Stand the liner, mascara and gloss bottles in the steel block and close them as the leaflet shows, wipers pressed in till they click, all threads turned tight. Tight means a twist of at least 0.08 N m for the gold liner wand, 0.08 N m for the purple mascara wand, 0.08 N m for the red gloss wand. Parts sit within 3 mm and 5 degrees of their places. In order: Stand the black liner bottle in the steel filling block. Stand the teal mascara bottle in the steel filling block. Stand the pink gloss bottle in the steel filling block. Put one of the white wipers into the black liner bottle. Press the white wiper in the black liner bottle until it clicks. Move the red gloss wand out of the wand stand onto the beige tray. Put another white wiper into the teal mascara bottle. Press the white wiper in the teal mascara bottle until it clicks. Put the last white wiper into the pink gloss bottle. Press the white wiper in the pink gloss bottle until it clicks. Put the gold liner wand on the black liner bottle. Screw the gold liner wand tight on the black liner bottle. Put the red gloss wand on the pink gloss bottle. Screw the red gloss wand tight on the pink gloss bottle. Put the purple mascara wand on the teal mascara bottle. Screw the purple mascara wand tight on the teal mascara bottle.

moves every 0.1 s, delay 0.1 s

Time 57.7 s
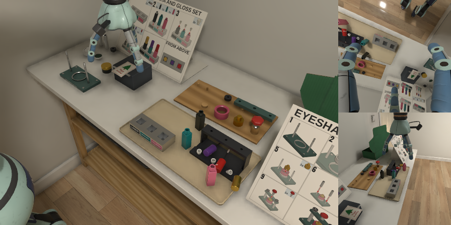C543 R468607426500600500434500576142t500418647i571541647m429541647e399518381

hold
B500498500
B500493500
B500487500
B500480500
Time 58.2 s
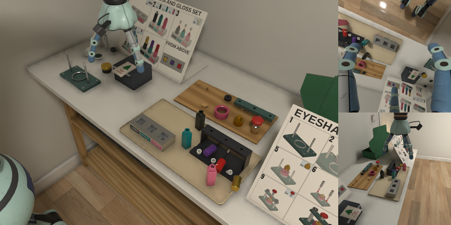C543 R469607424500600500434500576142t500418647i571541647m429541647e401518379

B500475500
B500471500
B500468500
B500466500
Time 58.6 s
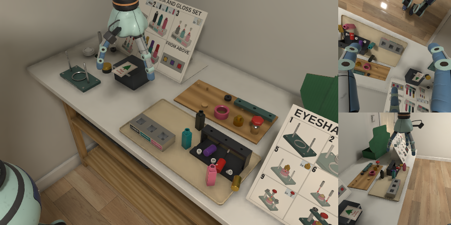C543 R478607415500600500434500576142t500418647i571541647m429541647e409518370

B500465500
B500467500
B500470500
B500474500
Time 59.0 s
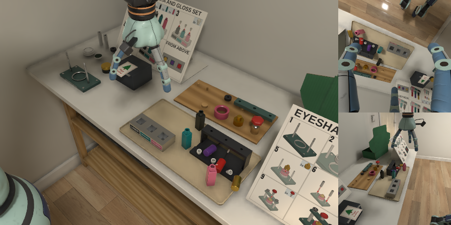C543 R487607403500600500434500576142t500418647i571541647m429541647e418518359

B500478500
B500484500
B500491500
hold
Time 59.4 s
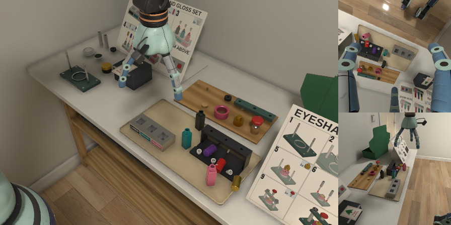C543 R492607398500600500434500576142t500418647i571541647m429541647e423518353

hold
hold
hold
hold
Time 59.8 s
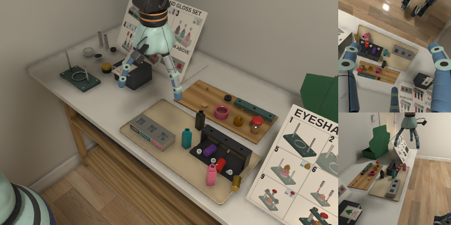C543 R492607398500600500434500576142t500418647i571541647m429541647e423518354

hold
hold
R504506505500506500500t500508500i493496500m507496500
R510514510500513500500t500512500i490494500m510494500
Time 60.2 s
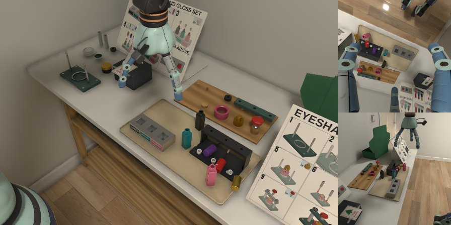C543 R492608399500600500437500578142t500420647i569540647m431540647e424518354

R518525518500523500500t500511500i490495500m509495500
R524534525500532500500t500508499i491495499m509495499
R527539529500537500500t500506500i491495500m509495500
R529542531500540500500t500505500i491494500m509495500
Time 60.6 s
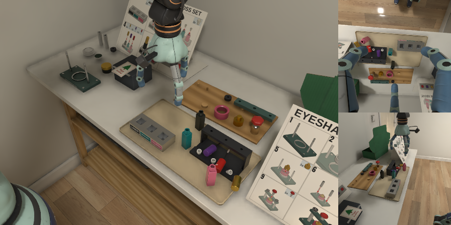C543 R502621409500600499477501597114t500434647i555532647m444532647e437525364

R529542531501540499500t500506500i490494500m510494500
R529542531501540499500t500507500i490494500m510494500
R528541530500540499500t500508500i490494500m510494500
R529541531500540499500t500508500i490494500m510494500
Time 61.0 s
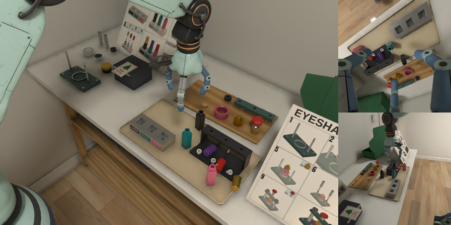C543 R515639422499600499537501593090t500442647i544525647m456525647e453539377

R529542532501540499500t500508500i490494500m510494500
R528540530501538499500t500508500i489494500m510494500
R521530522501529499500t500508500i489494500m511494500
R514521514501519499500t500512500i490494500m511494500
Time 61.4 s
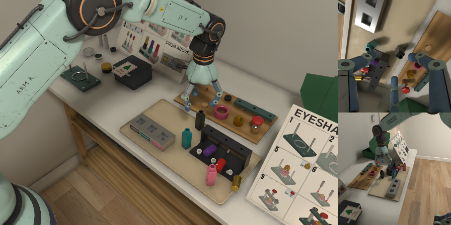C543 R526656434499600499579501561064t500452647i531518647m468518647e464558387

R507509507501510499500t500512500i495497500m505497500
Rt500512500i496498500m504498500
Rt500509500i499499500
R500500500t500507498i489494496m512493496
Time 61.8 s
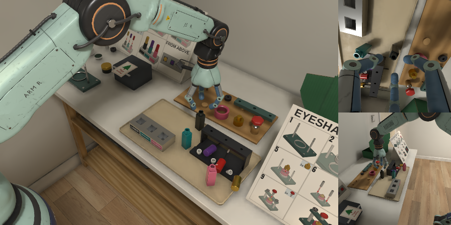C543 R528658436500600500584500554045t500467647i525514647m475515647e465561388

R500501500t500505500i499500500m501499500
R500505500500497500500t500507498i492496497m507496497
R500510500500495500500t500501501i504502502m495503502
R500518500500494499500i504502501m496502501
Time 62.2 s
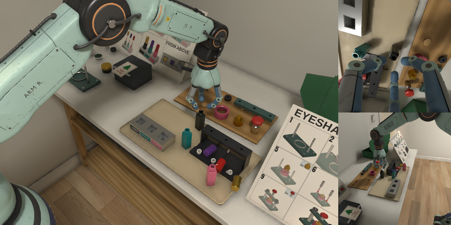C543 R528660436500600500582500557031t500474646i519511645m481511645e466562389

R499524500500494499500
R499523500
R500517501501499500500
R500511500
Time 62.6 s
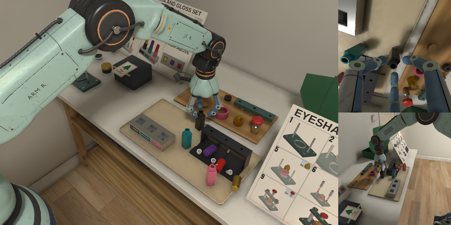C543 R528670436500600500579500561040t500472647i524514647m476514646e467566390

R500506500
R500503500
hold
hold
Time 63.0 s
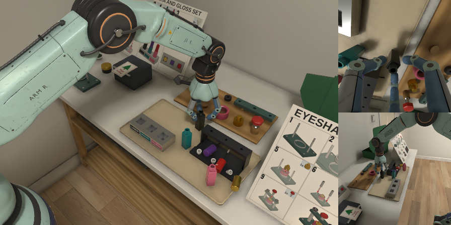C543 R528671436501600501579499561040t500472647i524514647m476514647e468567390

Rt500505500i496498500m504498500
hold
Rt500506500i496498500m504498500
Rt500505500i496497500m504498500
Rt500505500i496497500m504498500
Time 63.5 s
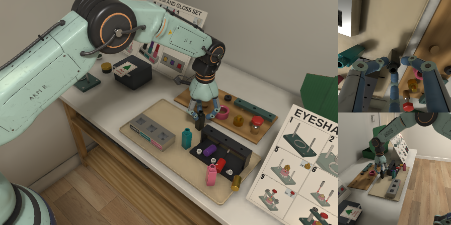C543 R528671436501600501579499561029t500479647i520511647m480511647e468567390

Rt500506500i496497500m504498500
Rt500502499i497499499m503498499
Rt500504497i493497496m507496496
Rt500507496i489495494m511493494
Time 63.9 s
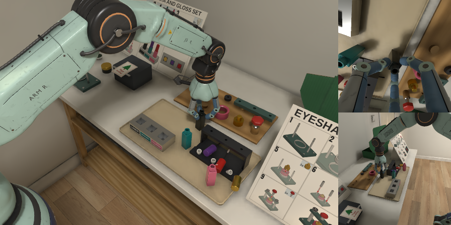C543 R528671436501600501579499561024t500481646i518510647m482510647e468567390

Rm511494494
Rm511495495
R500496500
R499491500
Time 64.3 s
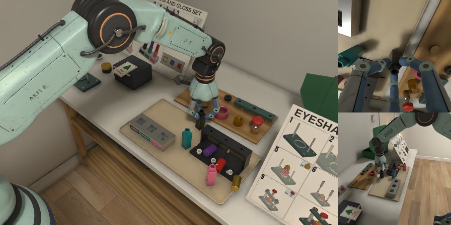C543 R528671436501600501579499561023t500482646i517509646m482509646e468566390

R493481500500499500500m511496495
R484473500
R467476500499497500500
R451484501499495500500
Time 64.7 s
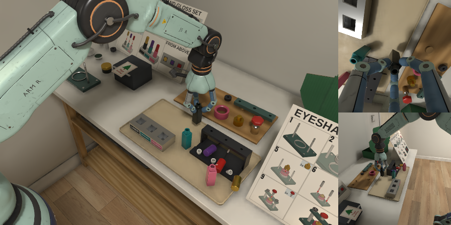C543 R520661436501600500577499563023t500482646i518509646m482510646e462556388

R443488501500495501500
R441489501500495501500
R442490500499494501500
R443491500499494501500
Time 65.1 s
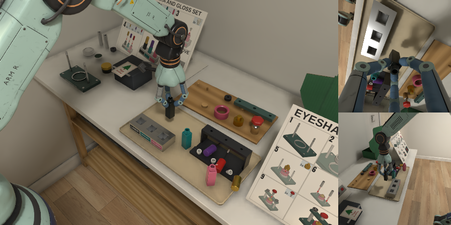C543 R495657437501600500572499570022t500482646i518509646m482510646e448542386

R449497501500495501500
R458504501500497501500
R475509500
R491510500499499501500i489497495m512496495
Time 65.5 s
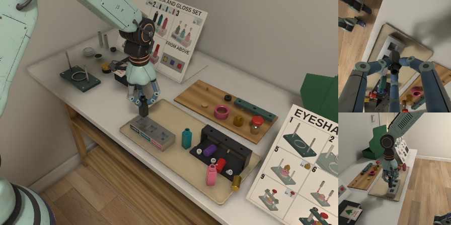C543 R477658437501600500568499573022t500482646i518509646m482510646e440537386

R499506500
hold
hold
R500503499502501500500
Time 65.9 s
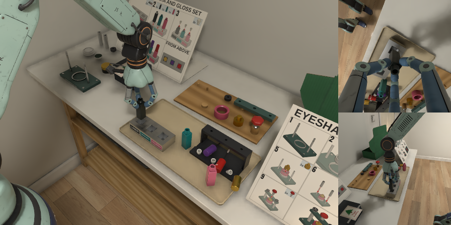C543 R477659437500600499568500574022t500483646i518510646m483510646e440537386

R499507498503502500500
R499509497
R499509498502501499500
R499512499
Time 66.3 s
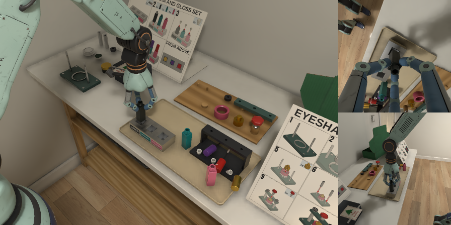C543 R476663436501600503569497572022t500483646i518510646m483510646e441538386

R500514499
R500515500
R500514500
R500510500
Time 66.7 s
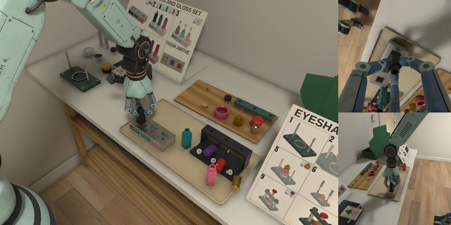C543 R476669436501600503569497572022t500483646i518510646m483510646e443541389

R500506500
R500503500
R500501500
hold
hold
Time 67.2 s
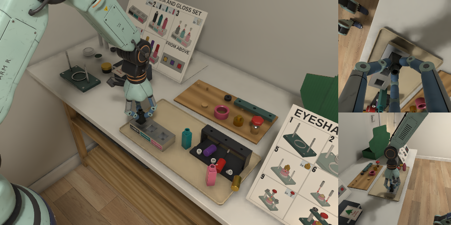C543 R476671436501600503569497572022t500483646i518510646m483510646e443542390

Rt500503499i494499498m506498498
Rt500501500i499500500m501500500
Rt500498500i502501500m498501500
Rt500496500i503502500m497502500
Rt500496500i503502500m497502500
Rt500497500
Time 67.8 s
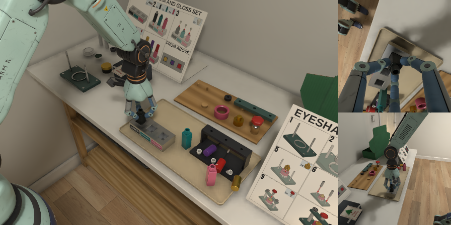C543 R476671436501600503569497572028t500480646i520511646m480512646e443542390

Rt500497500
Rt500497500
R500498500m499500500
R500496500t500498500
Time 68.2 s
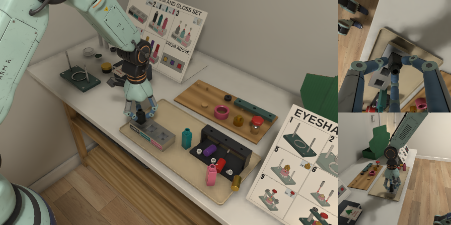C543 R476670436501600503569497572034t500476646i522513646m478513646e443541389

R501489500
R503478499
R514475492499502500500
R533483482499504500500
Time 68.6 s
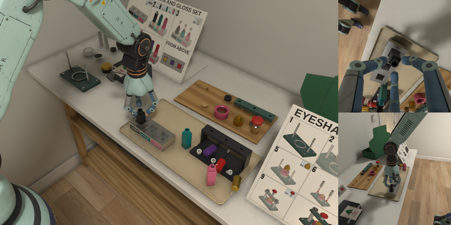C543 R479663435501600503570497571035t500474646i522513646m478513646e442538386

R547491476499506501500
R552496474499506501500
R552499473499506500500
R552499472499506500500
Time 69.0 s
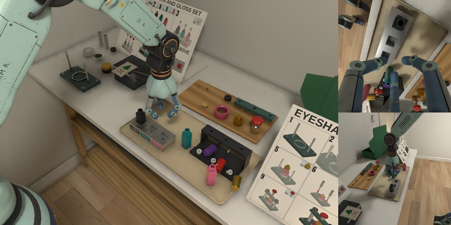C543 R501660423500600502576499565035t500474646i522513646m478513646e451540380

R545499476499506500500
R533500483499504500500
R518500491499502499500
R507499496499501499500
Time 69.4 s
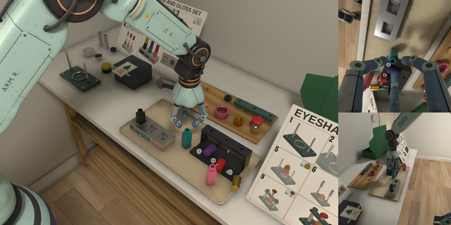C543 R515660416500600501580500560035t500474646i522513646m478513646e458544378

hold
hold
hold
R499508500500497500500t500498500i502501500m498501500
R499517500500495500500
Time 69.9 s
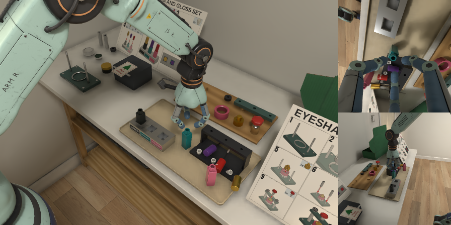C543 R516660415500600500580500560035t500474646i522513646m478513646e459545378

R499522500500496500500
R499523500500497500500
R499518500
R500512500
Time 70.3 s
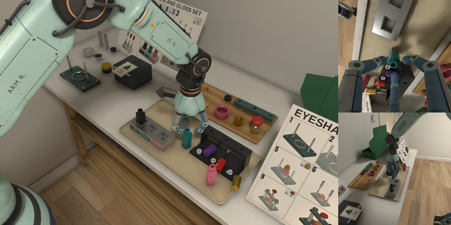C543 R515669415500600500576500565039t500472646i524514646m476514647e462549380

R500505500
hold
R500500500
hold
Rt500503500i496498500m504498500
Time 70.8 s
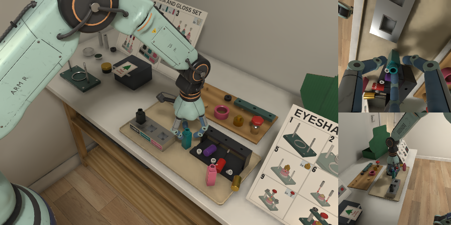C543 R515671415500600500576500565039t500472646i524514646m476514647e462550380

hold
Rt500503500m504498500
Rt500503501i496498500m504498500
Rt500503501m504498500
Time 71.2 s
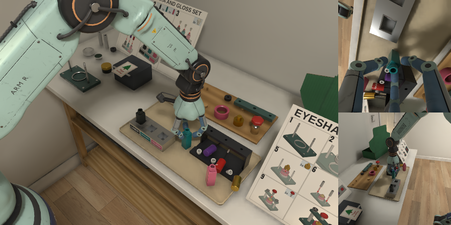C543 R515671415500600500576500565030t500476646i520511646m480512647e462550380

Rt500504500i496498500m504497500
Rt500505500i501500500m500500499
Rt500502499i498499499m503499499
Rt500504498i494496497m507496497
